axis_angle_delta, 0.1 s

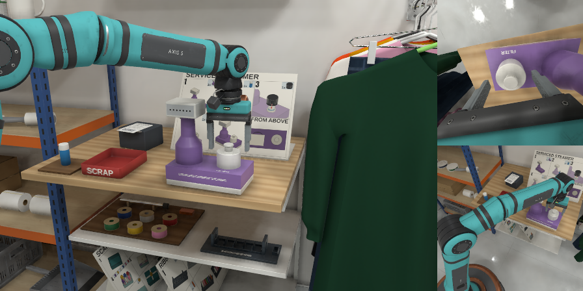R 808 -67 118, 0 -1 -100, -46 89 0, 88. Camera 30 -729 443, 71 64 -30, 67 -74 -1

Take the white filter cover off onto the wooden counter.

position: 0.0 0.0 -3.2; rotation: 0.85 -0.42 -0.31 0.1
